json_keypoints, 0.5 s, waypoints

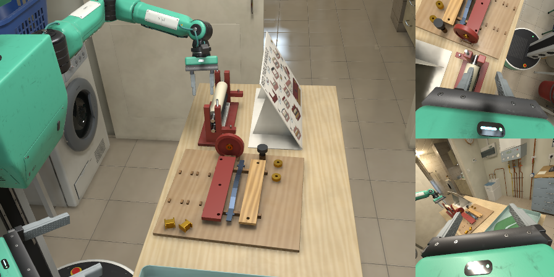R 429 -426 446, 69 71 -16, 70 -70 -11, 110. L 477 462 199, 5 -46 -89, -99 -14 1, 51. Base. Camera 737 -846 984, -15 79 -60, 99 14 -7
{"right": {"points": [347.1, -511.3, 465.2, 383.8, -380.4, 453.0, 474.9, -472.0, 438.3]}, "left": {"points": [470.9, 517.8, 304.8, 442.3, 457.4, 199.0, 512.1, 467.4, 198.0]}, "base": [0.0, 0.0, 0.000]}

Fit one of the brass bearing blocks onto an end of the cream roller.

{"right": {"points": [347.2, -511.4, 465.1, 384.0, -380.5, 453.0, 475.1, -472.1, 438.3]}, "left": {"points": [436.4, 390.7, 313.8, 419.5, 328.8, 206.8, 483.9, 352.2, 205.0]}, "base": [0.0, -0.2, 0.000]}
